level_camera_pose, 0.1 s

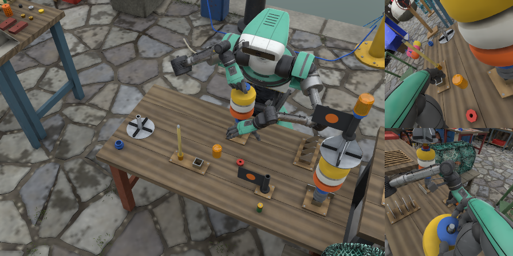R 231 1169 1263, 47 88 6, 7 3 -100, 32, tips 17 14 108, 16 79 108, 7 45 63, -10 43 56, -22 42 51. L 222 1339 1098, 1 100 -1, 96 -1 -27, 96, tips 15 25 116, 21 -118 116, 4 -119 118, -12 -119 114, -27 -113 96. Base. Camera 1523, -1 76 65, 100 2 0
R558792566547588506507503400032t500500500i500500500m500500500r500500500l500500500 L556835525501600499596499473096t500500500i500500500m500500500r500500500l500500500 B500500500

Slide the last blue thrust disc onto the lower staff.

R558796566546588506507503400017t500507499i501494499r500499500 Ll499498497
